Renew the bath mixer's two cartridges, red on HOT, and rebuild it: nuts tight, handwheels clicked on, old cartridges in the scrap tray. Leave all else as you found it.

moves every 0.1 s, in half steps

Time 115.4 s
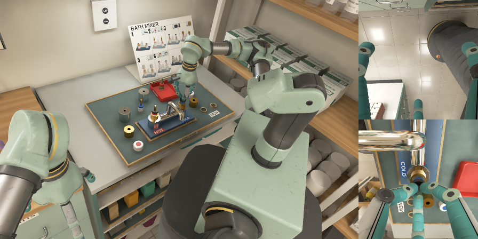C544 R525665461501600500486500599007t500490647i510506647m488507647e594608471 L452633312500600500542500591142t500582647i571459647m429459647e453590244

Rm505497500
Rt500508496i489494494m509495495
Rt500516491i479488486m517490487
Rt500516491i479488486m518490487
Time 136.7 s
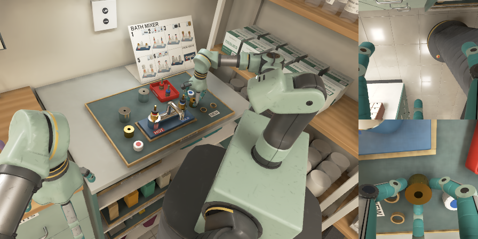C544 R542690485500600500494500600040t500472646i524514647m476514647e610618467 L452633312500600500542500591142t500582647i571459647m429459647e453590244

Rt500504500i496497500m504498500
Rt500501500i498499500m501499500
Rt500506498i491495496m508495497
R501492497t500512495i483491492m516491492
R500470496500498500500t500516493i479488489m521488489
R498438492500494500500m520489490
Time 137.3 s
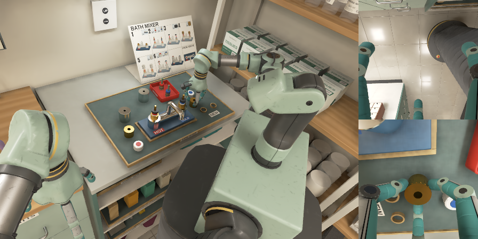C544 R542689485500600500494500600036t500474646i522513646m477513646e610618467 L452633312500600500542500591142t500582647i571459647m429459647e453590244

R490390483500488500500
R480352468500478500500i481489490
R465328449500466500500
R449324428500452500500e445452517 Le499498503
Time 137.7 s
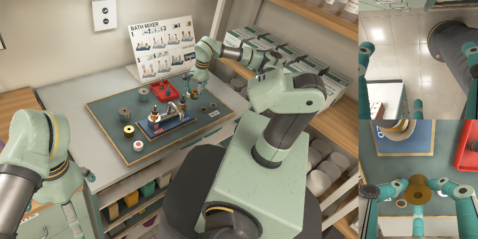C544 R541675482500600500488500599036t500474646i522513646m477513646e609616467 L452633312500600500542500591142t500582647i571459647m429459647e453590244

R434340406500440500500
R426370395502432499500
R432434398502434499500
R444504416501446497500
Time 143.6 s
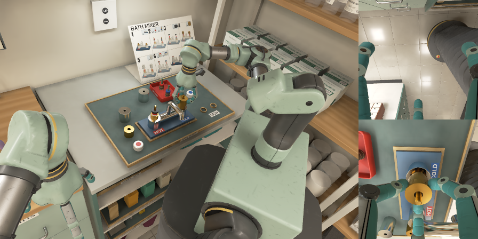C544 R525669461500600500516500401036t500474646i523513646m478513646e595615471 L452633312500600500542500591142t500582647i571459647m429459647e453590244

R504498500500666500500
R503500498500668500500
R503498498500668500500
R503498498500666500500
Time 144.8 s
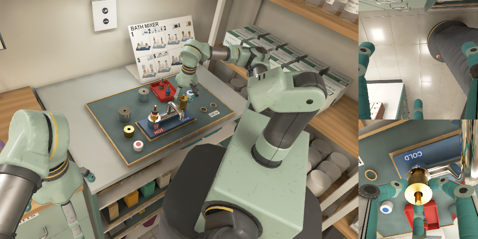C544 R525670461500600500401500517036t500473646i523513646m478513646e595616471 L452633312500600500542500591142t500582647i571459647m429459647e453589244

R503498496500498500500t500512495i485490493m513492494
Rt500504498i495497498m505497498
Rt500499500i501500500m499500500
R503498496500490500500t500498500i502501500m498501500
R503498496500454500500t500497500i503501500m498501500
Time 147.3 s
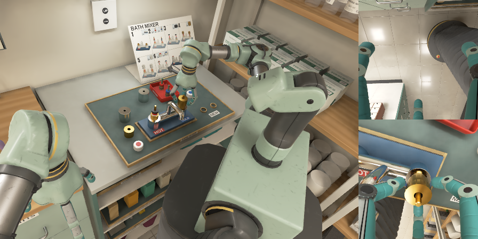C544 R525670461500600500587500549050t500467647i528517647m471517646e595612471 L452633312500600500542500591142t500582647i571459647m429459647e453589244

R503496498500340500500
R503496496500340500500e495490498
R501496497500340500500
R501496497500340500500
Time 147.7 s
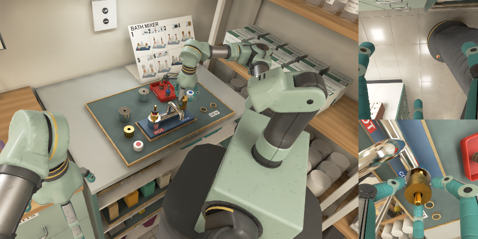C544 R525670461500600500524500597050t500467647i528517647m471517646e595612471 L452633312500600500542500591142t500582647i571459647m429459647e453590244

R501496497500346500500
R502498499500384500500
hold
R502498499
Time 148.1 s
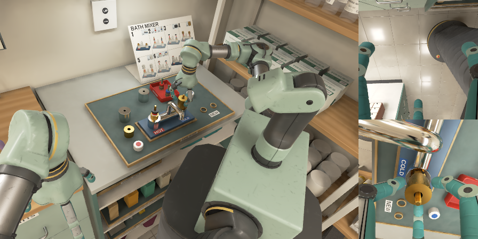C544 R525669461500600500459500591050t500467647i528517647m471517646e595611471 L452633312500600500542500591142t500582647i571459647m429459647e453590244

hold
hold
hold
Rt500505500i497498500m503498500
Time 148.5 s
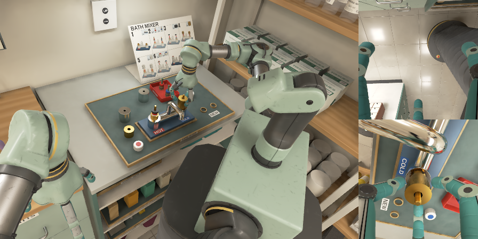C544 R525670461500600500455500589050t500468647i528517647m471517646e595611471 L452633312500600500542500591142t500582647i571459647m429459647e453590244

R501496497500502500500t500512500i490494500m510494500
Ri490494500
R501496497500510500500t500501500i496497500m508495500
R502498499500546500500t500505498i495497498m504498499
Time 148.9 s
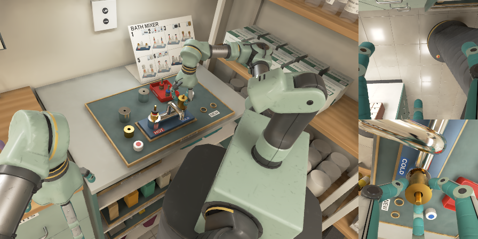C544 R525669461500600500457500590039t500473648i524514648m477514648e595611471 L452633312500600500542500591142t500582647i571459647m429459647e453590244

R502498499500588500500t500512495i487492494m511493494
R501498497500626500500t500519492i480489489m518489490
R501498497500646500500t500519491i478488488m520488489
R502498499501656502500t500519492i478489489m519488490
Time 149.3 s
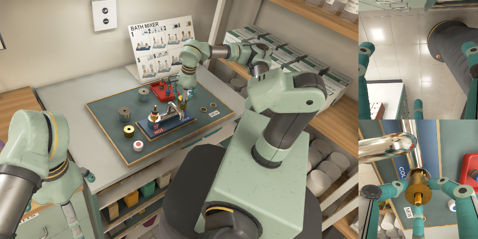C544 R525670461500600500515500599036t500475647i523513647m478513646e595612471 L452633312500600500542500591142t500582647i571459647m429459647e453590244

R502496499501660502500e495500498
R502496499500660500500t500518493
R502496499500660500500
R502496499500660500500
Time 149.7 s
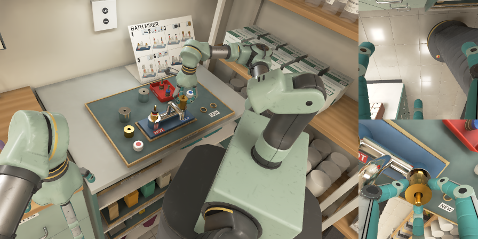C544 R525670461500600500582500557036t500475647i523513647m477513646e595612471 L452633312500600500542500591142t500582647i571459647m429459647e453590244

R502496499500662500500
R502496499500662500500
R502496499500662500500
R502496499500660500500
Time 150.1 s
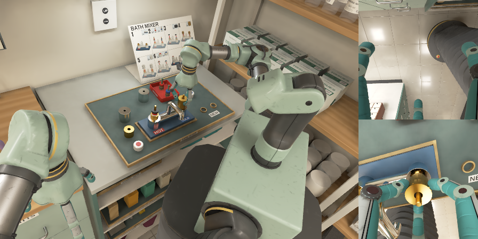C544 R525670461500600500599500488036t500475647i523513647m477513646e595613471 L452633312500600500542500591142t500582647i571459647m429459647e453590244

R503496498500660500500e493500499
R503496498500660500500
R503496496500660500500
R503496496500662500500
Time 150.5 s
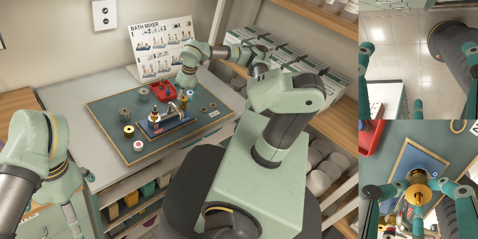C544 R525670461500600500550500413036t500475647i523513647m477513646e595614471 L452633312500600500542500591142t500582647i571459647m429459647e453590244

R501496497500662500500
R501496497500662500500
R501496497500660500500
R501496497500660500500
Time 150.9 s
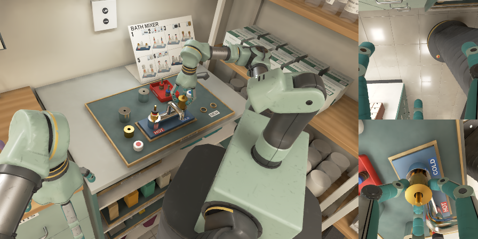C544 R525670461500600500480500402036t500475647i523513647m477513646e595615471 L452633312500600500542500591142t500582647i571459647m429459647e453590244

R501496497500660500500e493502499
R501496497500660500500
R501496497500660500500
R501496497500660500500
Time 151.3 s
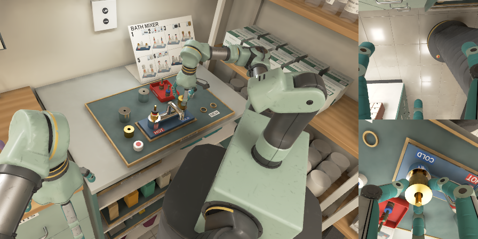C544 R525670461500600500410500457036t500475647i523513647m477513646e594615471 L452633312500600500542500591142t500582647i571459647m429459647e453590244

R501496497500654500500
R502496499500616500500
hold
hold
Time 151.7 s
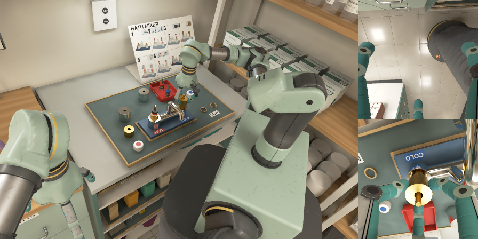C544 R525670461501600500401501512036t500475647i523513647m477513646e594616471 L452633312500600500542500591142t500582647i571459647m429459647e453590244

hold
R502496499501504502500
hold
hold
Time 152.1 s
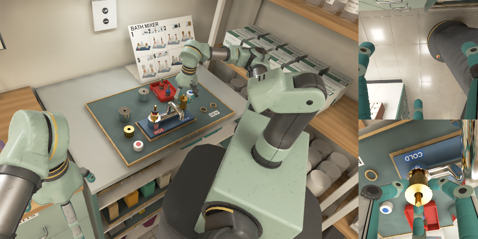C544 R525670461500600500401500516036t500475647i523513647m477513646e594616471 L452633312500600500542500591142t500582647i571459647m429459647e453590244

hold
Rt500513495i484491493m515490493
R499496498500498500500t500505498i494497498m505497498
Rt500499500i501500500m499500500
R501496497500490500500t500498500i502501500m498501500
R502498499500450500500t500497500i502502500m497502500
R502498499500404500500t500497500i503502500m497502500e496492500 Le499500503
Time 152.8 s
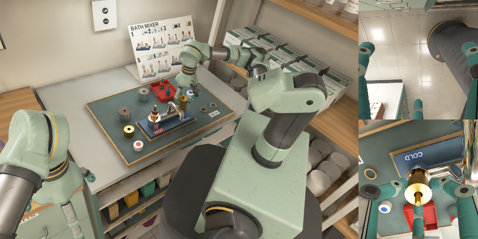C544 R525670461500600500401500511041t500472647i525514647m475514647e594616471 L452633312500600500542500591142t500582647i571459647m429459647e453590244

R502498499500362500500t500494500i504502500m496503500
R501496497500342500500t500496500m497501500
R503496496500332500500i502501500
R503498496500328500500
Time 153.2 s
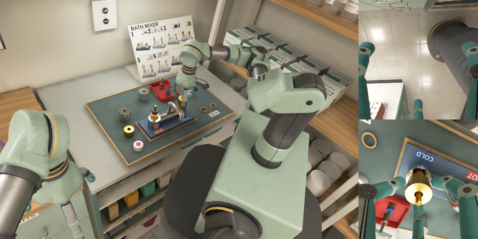C544 R525670461500600500413500451050t500467647i529516647m472516647e595615471 L452633312500600500542500591142t500582647i571459647m429459647e453590244

R501498497500326500500
R501498497500326500500
R501496497500326500500
R501496497500326500500e496488500 Le499500503
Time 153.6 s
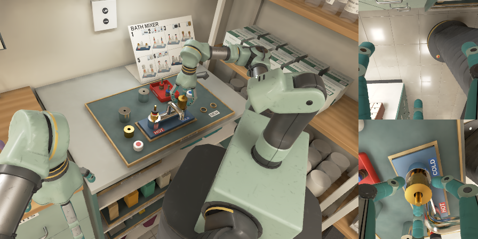C544 R525670461500600500494500400050t500467647i529516647m471516647e595615471 L452633312500600500542500591142t500582647i571459647m429459647e453590244

R502496499500326500500
R502498499501326502500
R502498499500328500500
R502498499501328502500
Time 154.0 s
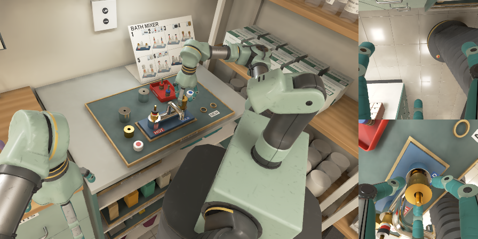C544 R525670461500600500574500433050t500467647i529516647m471516647e595613471 L452633312500600500542500591142t500582647i571459647m429459647e454589244

R501496497500326500500
R501496497501326502500
R503498496500326500500
R502498499500326500500
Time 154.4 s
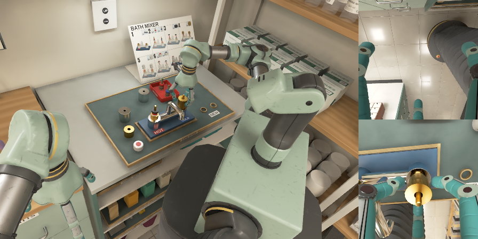C544 R525670461500600500600500504050t500467647i529516647m471516647e595613471 L452633312500600500542500591142t500582647i571459647m429459647e454589244

R502498499500326500500e497488499
R502496499501326502500
R501496497501326502500
R503496496500334500500
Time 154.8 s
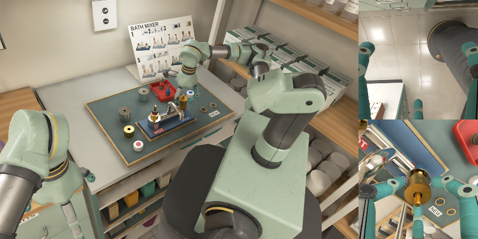C544 R525670461500600500550500587050t500467647i529516647m471516647e595612471 L452633312500600500542500591142t500582647i571459647m429459647e454589244

R501498497500376500500
R501498497500424500500
hold
hold
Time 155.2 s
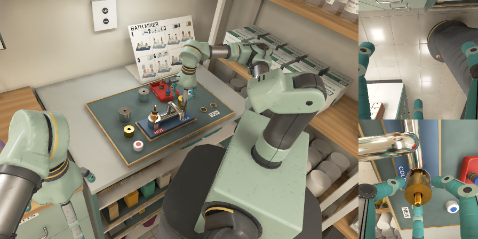C544 R525670461500600500499500600050t500467647i529516647m471516647e595611471 L452633312500600500542500591142t500582647i571459647m429459647e454589244

hold
hold
R502496499500502500500t500506500i495498500m504498500
Rt500513500i489494500m511494500
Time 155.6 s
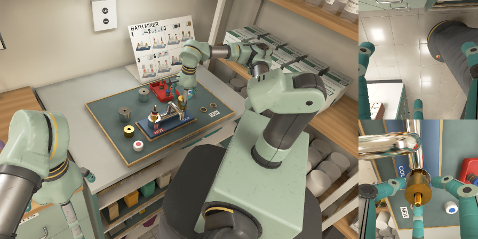C544 R525670461500600500497500600046t500470647i527516647m473515647e595611471 L452633312500600500542500591142t500582647i571459647m429459647e454589244

R502496499500504500500t500505498i494497498m506497498
R502496499500510500500t500502499i497498499m502499499
R502498499500550500500t500508497i493496497m507496497
R502496499500596500500t500515495i485491494m515491494
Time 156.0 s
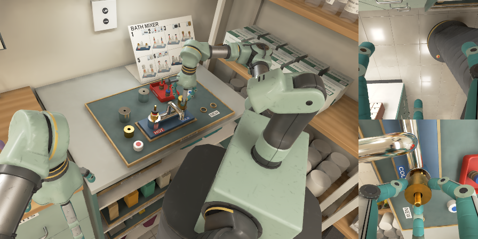C544 R525670461500600500503500600039t500473647i524513647m476514646e595611471 L452633312500600500542500591142t500582647i571459647m429459647e454589244

R502496499500638500500t500520493i478488490m521487490
R502496499502660499500t500519492i478489489
R502496499502668499500
R502496499500672500500i479489490m520486490e496502500
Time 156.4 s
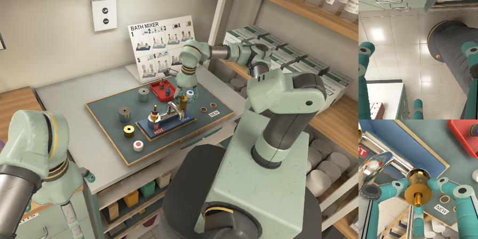C544 R525670461500600500577500564036t500474647i522513646m477514646e595612471 L452633312500600500542500591142t500582647i571459647m429459647e454589244

R502496499500674500500
R502496499500674500500
R501496497500674500500
R501496497502674499500
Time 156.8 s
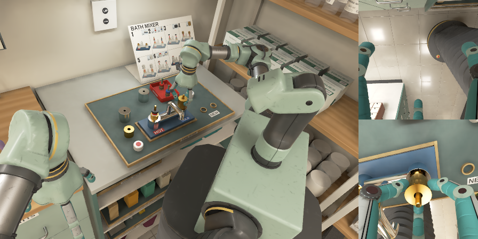C544 R525670461500600500600500492036t500474647i522513646m477514646e595613471 L452633312500600500542500591142t500582647i571459647m429459647e454589244

R501496497502674499500
R501496497500674500500e496502500
R501496497500674500500
R501496497500674500500
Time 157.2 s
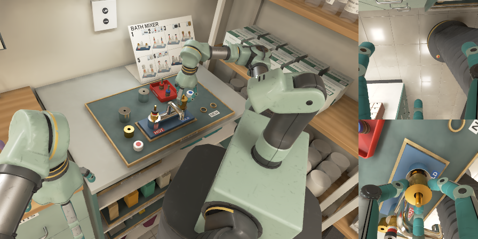C544 R525670461500600500547500412036t500475647i522513646m477514646e595614471 L452633312500600500542500591142t500582647i571459647m429459647e454589244

R501496497500674500500m519485490
R501496497500674500500
R501496497500674500500
R501496497500674500500
